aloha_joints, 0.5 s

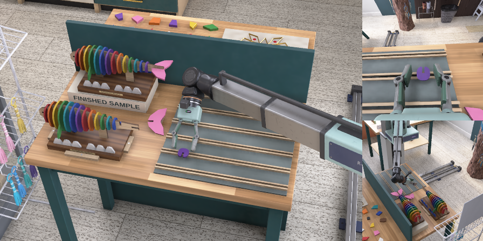R joints 31 80 190 190 48 -109 64, 762 -233 43, -1 83 -56, 100 0 -1, 51. Torso joints 654. Base. Camera 412 955 1384, 20 -68 -70, -97 -25 -4
[0.533, 1.396, 0.190, 0.190, 0.844, -1.896, 1.108, 0.54, 0.654, 0.000, 0.000, 0.000]

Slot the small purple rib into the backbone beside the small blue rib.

[0.534, 1.376, 0.192, 0.192, 0.844, -1.881, 1.087, 0.54, 0.654, 0.000, 0.000, 0.000]
